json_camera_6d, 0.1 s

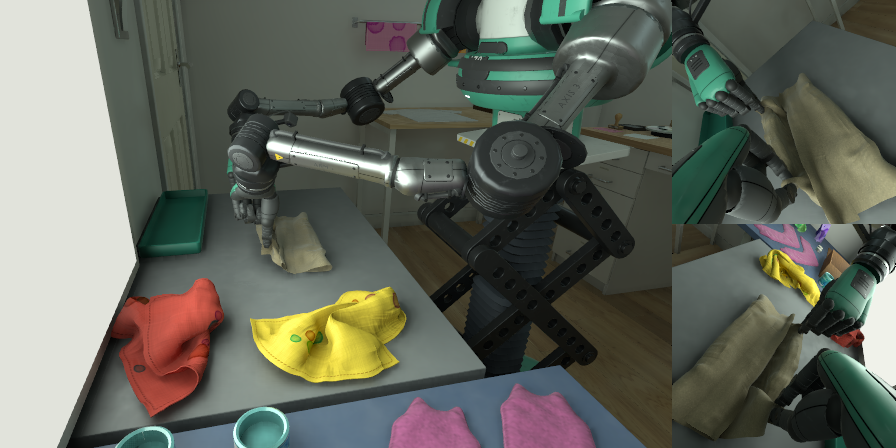R -167 -36 877, -2 92 39, 23 39 -89, 0, tips 15 40 125, 16 53 126, 6 45 62, -10 43 56, -22 42 51. L -125 27 734, -2 92 39, 22 38 -90, 0, tips 15 -40 123, 16 -55 124, 6 -44 63, -10 -43 56, -22 -42 51. Base. Camera 1089, 2 -92 -39
{"right": {"position": [-0.167, -0.036, 0.877], "rotation": [0.974, -0.072, 0.216, 0.227, 0.388, -0.893], "gripper": 0.000, "thumb": [0.015, 0.040, 0.125], "index": [0.016, 0.053, 0.126], "middle": [0.006, 0.045, 0.062], "ring": [-0.010, 0.043, 0.056], "little": [-0.022, 0.042, 0.051]}, "left": {"position": [-0.125, 0.027, 0.734], "rotation": [0.975, -0.067, 0.214, 0.223, 0.385, -0.896], "gripper": 0.000, "thumb": [0.015, -0.040, 0.123], "index": [0.016, -0.055, 0.124], "middle": [0.006, -0.044, 0.063], "ring": [-0.010, -0.043, 0.056], "little": [-0.022, -0.042, 0.051]}, "base": [0.000, 0.000, 0.000]}

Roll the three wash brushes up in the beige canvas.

{"right": {"position": [-0.160, -0.045, 0.875], "rotation": [0.974, -0.074, 0.215, 0.227, 0.388, -0.893], "gripper": 0.000, "thumb": [0.016, 0.057, 0.118], "index": [0.020, 0.035, 0.119], "middle": [0.006, 0.045, 0.063], "ring": [-0.011, 0.042, 0.056], "little": [-0.022, 0.042, 0.051]}, "left": {"position": [-0.116, 0.019, 0.732], "rotation": [0.975, -0.069, 0.211, 0.221, 0.385, -0.896], "gripper": 0.000, "thumb": [0.017, -0.050, 0.120], "index": [0.018, -0.046, 0.121], "middle": [0.006, -0.044, 0.064], "ring": [-0.010, -0.043, 0.056], "little": [-0.021, -0.042, 0.051]}, "base": [0.000, 0.000, 0.000]}
